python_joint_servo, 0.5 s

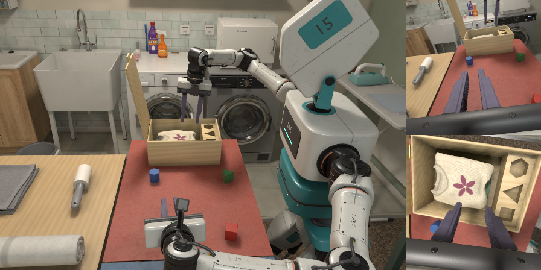R joints 116 49 -96 97 -75 98 -45, 477 -253 187, 10 1 -99, -99 -7 -10, 48. L joints 85 71 -82 78 -21 74 -82, 512 268 204, 17 -94 -31, -98 -17 0, 20. Torso joints 316. Base. Camera 446 893 773, -2 -87 -50, -100 0 3
right.servo_j([2.032, 0.860, -1.672, 1.700, -1.313, 1.706, -0.794])
right.gripper.move(0.048)
left.servo_j([1.481, 1.241, -1.438, 1.369, -0.375, 1.298, -1.437])
left.gripper.move(0.020)
torso.move(0.316)
base.move(0.000, 0.000, 0.000)

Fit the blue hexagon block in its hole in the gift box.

right.servo_j([2.000, 0.717, -1.663, 1.582, -1.301, 1.700, -0.776])
right.gripper.move(0.056)
